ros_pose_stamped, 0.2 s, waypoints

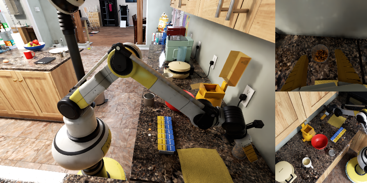R 832 -59 57, 53 16 -83, 29 -96 0, 92. Camera 400 -487 627, -10 83 -55, 99 11 -1
pose: {position: {x: 0.8322, y: -0.0586, z: 0.0573}, orientation: {x: -0.946, y: -0.142, z: -0.289, w: 0.044}}
gripper: {position: 0.0920}

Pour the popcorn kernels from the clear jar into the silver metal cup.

pose: {position: {x: 0.8399, y: -0.0557, z: 0.0433}, orientation: {x: -0.946, y: -0.142, z: -0.290, w: 0.043}}
gripper: {position: 0.0919}
